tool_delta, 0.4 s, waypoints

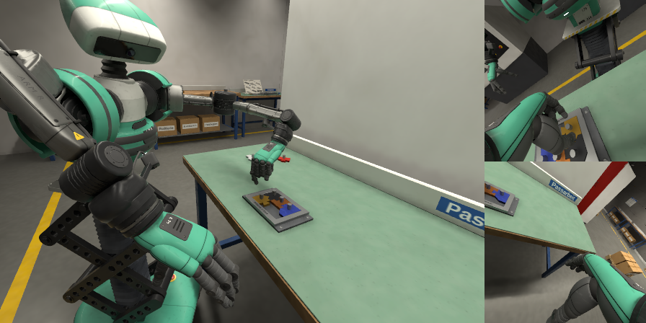R -68 313 254, 0 100 0, 100 0 -4, 96, tips 15 -12 123, 21 106 124, 4 106 125, -13 107 122, -28 104 102. L 77 343 685, 1 100 0, 79 -1 61, 18, tips 15 -24 124, 15 -70 126, 6 -44 68, -10 -40 61, -22 -40 56. Base. Camera 424, 1 38 93, 100 -3 0

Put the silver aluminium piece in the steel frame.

R501500500 L615584492500501500501t500501500i500500500m500500506r500500503l500500504
